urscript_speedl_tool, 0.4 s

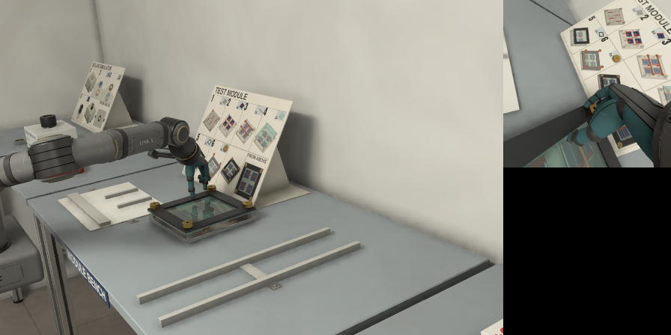R -178 514 1459, 0 100 0, 46 0 89, 35, tips 13 5 105, 14 68 106, 5 36 62. Base. Camera 565, -2 30 95, 100 8 0

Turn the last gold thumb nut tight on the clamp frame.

speedl(in_tool([-0.048, 0.009, 0.001, 0.00, 0.00, 0.00]), a=5)
rq_move(132)
set_thumb([0.000, 0.000, 0.000])
set_index([-0.002, 0.010, -0.002])
set_middle([0.000, 0.000, 0.000])
set_base([0.000, 0.000, 0.000])
